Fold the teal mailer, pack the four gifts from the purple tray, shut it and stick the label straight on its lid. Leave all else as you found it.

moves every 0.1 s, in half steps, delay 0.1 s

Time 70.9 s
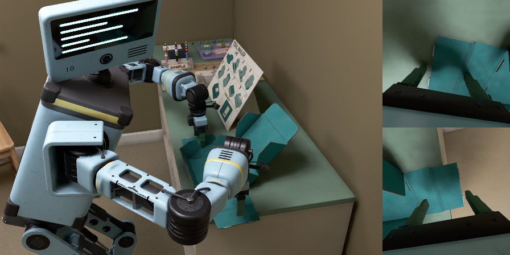C532 R525723476499600504523504403089e491663404 L500733585501600497523497403090e447674644

R501542494
R501520502
R500510500
R500512500
Re504498505
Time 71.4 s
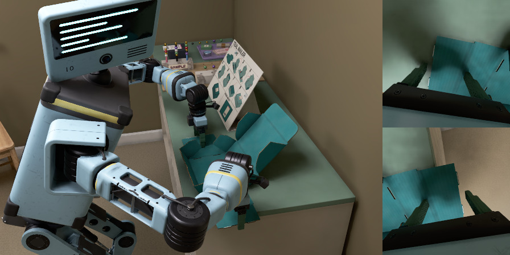C532 R525733474499600504523504403089e490667404 L500733585501600497523497403090e447674644

hold
R500510500
R500510503497502500484 L500504497501500502483
R499510511 L504504492
R498508517 L504506486
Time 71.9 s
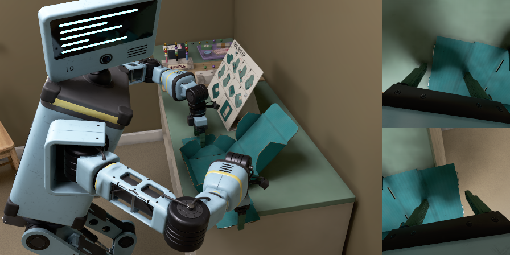C532 R525733474499600505523505403087e490667404 L500733585501600497523497403088e447674643

R500508510
R500508510494500499500 L504506492500500500500
R499504511485500497500 L504500492513500503500
R499496511475500494500 L504494489525500506500
R500486513487500497500 L506484488513500503500
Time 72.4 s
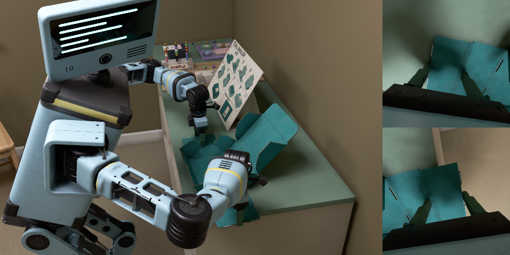C532 R525732475501600498523498403075e492666407 L500732584500600502523502403075e450674642

R500476516507500502500 L504474486490500498500
R495468519519498505500 L503466482481500495500
R493466523522498505500 L504466479478500495500
R493468523522500505500 L506468475478502495500
R493472526524500504500 L506472475476502496500
